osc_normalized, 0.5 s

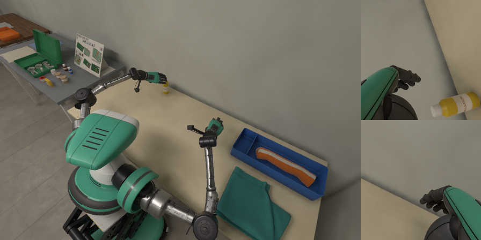R 585 -280 1004, 40 27 -87, 91 1 42, 91, tips 15 -6 124, 21 99 126, 4 100 125, -13 100 122, -28 98 106. L 756 267 994, 69 33 -65, -44 90 0, 96, tips 15 11 123, 21 -105 125, 4 -106 125, -12 -105 122, -28 -101 104. Base. Camera -26 -515 1761, 55 40 -74, 60 -80 1

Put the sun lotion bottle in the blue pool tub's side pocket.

[0.000, 0.000, 0.000, 0.000, 0.000, 0.000, -0.89, 0.000, 0.000, 0.000, 0.000, 0.000, 0.000, 0.000, 0.000, 0.000, 0.000, 0.000, 0.000, 0.000, 0.000, 0.000, 0.177, -0.024, -0.232, 0.000, 0.000, 0.000, -0.97, 0.001, -0.026, 0.011, -0.001, 0.004, 0.005, 0.000, 0.009, 0.005, 0.000, 0.021, 0.001, 0.002, 0.020, 0.011, 0.000, 0.000, 0.000]
